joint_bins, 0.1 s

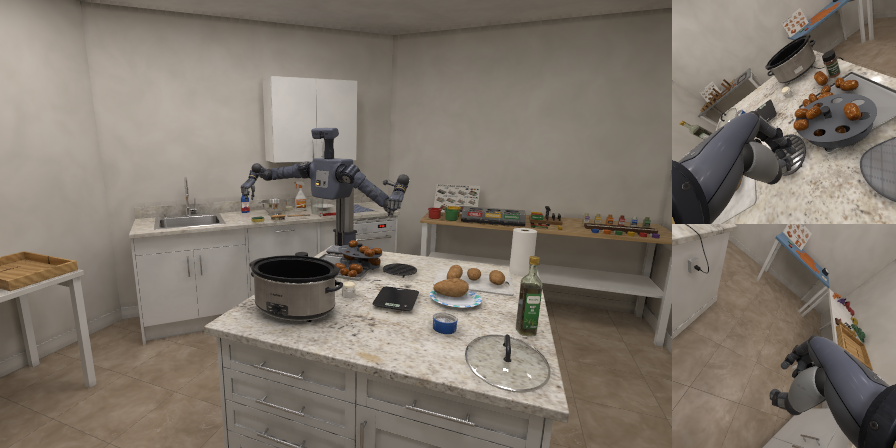R joints 63 69 -54 117 68 -72 30, 520 -291 288, 0 -1 -100, 97 26 0, 22, tips 15 21 124, 15 73 126, 7 43 74, -10 40 66, -21 39 59. L joints -36 39 89 106 75 -91 -19, 205 661 275, 16 -3 -99, -92 -36 -14, 0, tips 13 -37 123, 24 -51 125, 4 -52 126, -10 -40 66, -21 -39 59. Torso joints 867. Base. Camera 1972 1981 715, -69 -69 -22, -71 71 0

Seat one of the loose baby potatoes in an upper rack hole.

128 128 128 128 128 128 128 58 128 128 128 128 128 128 128 128 128 128 128 128 128 128 128 134 126 117 121 138 131 106 10 128 128 128 128 123 128 128 123 128 128 128 128 128 128 128 128 128 128 128
